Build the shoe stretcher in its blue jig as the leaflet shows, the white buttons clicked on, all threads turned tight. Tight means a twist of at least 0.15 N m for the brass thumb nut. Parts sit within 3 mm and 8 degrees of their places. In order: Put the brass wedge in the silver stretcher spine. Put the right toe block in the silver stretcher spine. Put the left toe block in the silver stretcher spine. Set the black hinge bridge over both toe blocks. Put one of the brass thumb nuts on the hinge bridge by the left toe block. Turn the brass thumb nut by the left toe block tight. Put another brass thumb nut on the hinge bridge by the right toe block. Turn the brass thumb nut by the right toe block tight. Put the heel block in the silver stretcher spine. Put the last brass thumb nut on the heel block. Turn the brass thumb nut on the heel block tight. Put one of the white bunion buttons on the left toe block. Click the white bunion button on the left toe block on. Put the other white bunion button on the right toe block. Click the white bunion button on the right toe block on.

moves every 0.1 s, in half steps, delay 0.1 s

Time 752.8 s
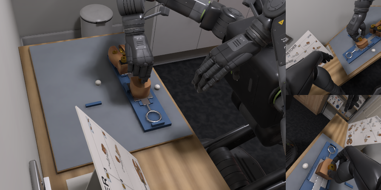C545 R511659426500600502524502403007t515531624i515561626m507544565r490541558l479540552e515628521 L557630396500600500596500529096t515512623i521394624m504394625r487393622l472396602e580604328

R503496503499612502500m500501498r500501499l500501499
R503496503499612502500
R504496501499612502500
R503496500500612500500r499501499
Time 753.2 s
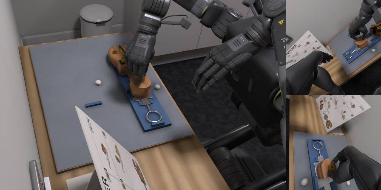C545 R511659427501600501454501411007t515531624i515561626m507545563r490542557l478541551e520620527 L557630396500600500596500529096t515512623i521394624m504394625r487393622l472396602e580604328

R503496500500610500500
R503496500500610500500
R503496500500612503500
R503496500502612501500
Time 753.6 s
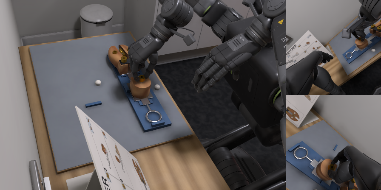C545 R511659427502600500407502463007t515531624i515561626m507545563r490543556l478542551e521608517 L557630396500600500596500529096t515512623i521394624m504394625r487393622l472396602e580604328

R503496500502612501500
R503496500502612501500
R503496500502612501500
R503496500500612500500
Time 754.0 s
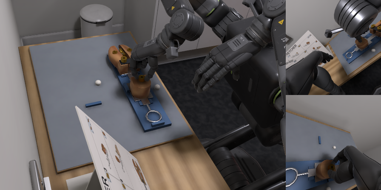C545 R511659427501600498406502534007t515531624i515561626m507545563r490543556l478542551e522600498 L557630396500600500596500529096t515512623i521394624m504394625r487393622l472396602e580604328

R503496500500610500500
R503496500500606500500
R503496500502600501500
R503496500502582501500
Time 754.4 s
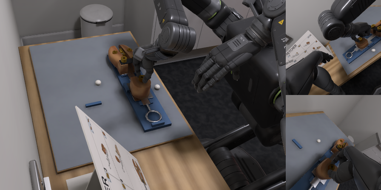C545 R511659427500600498450502586007t515531624i515562626m507545563r490543556l478542551e522599484 L557630396500600500596500529096t515512623i521394624m504394625r487393622l472396602e580604328

R502496501500564500500
R502496501500538500500
hold
hold
